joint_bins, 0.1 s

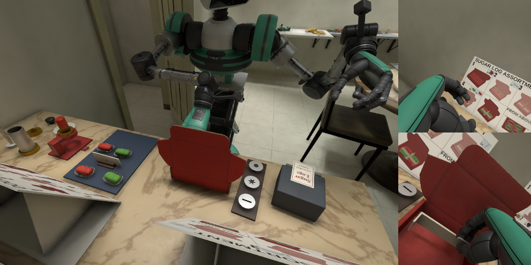R joints 83 9 -82 87 31 -83 77, 569 87 97, 12 -1 -99, 99 0 12, 0, tips 15 39 124, 24 53 125, 7 53 125, -10 42 56, -22 42 51. L joints 14 54 33 120 55 -78 74, 516 429 312, 61 -50 -61, -64 -77 -1, 34, tips 15 -22 124, 24 -71 126, 6 -71 125, -10 -40 66, -21 -39 60. Torso joints 224. Base. Camera 994 242 512, -75 -27 -61, -34 94 0

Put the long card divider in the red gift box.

127 127 127 126 127 130 128 0 128 128 128 128 128 128 128 128 128 128 128 128 128 128 128 128 128 128 128 128 128 128 92 128 128 128 128 128 128 128 128 128 128 128 128 128 128 128 128 128 128 128
